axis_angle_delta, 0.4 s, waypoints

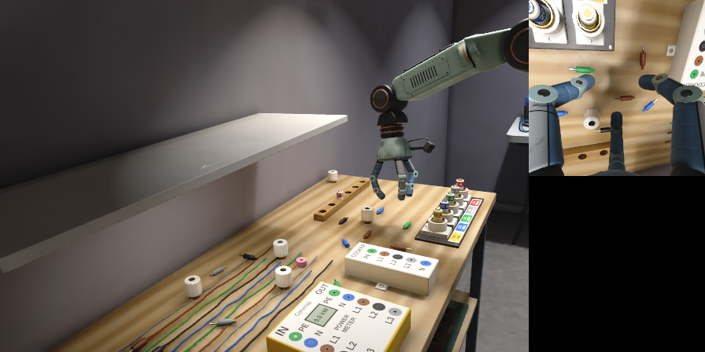R 439 -37 117, -17 21 -96, 45 89 11, 64, tips 0 -40 147, 34 20 146, -35 20 147. Base. Camera 96 958 514, 59 -75 -30, -80 -60 -9

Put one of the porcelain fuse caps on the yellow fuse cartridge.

position: 4.9 14.0 -1.0; rotation: -0.28 -0.36 0.89 28.2; gripper: 6.4; thumb: 0.0 0.0 0.0; index: 0.0 -0.1 0.0; middle: 0.0 0.0 0.0
base: 0.0 0.0 0.0
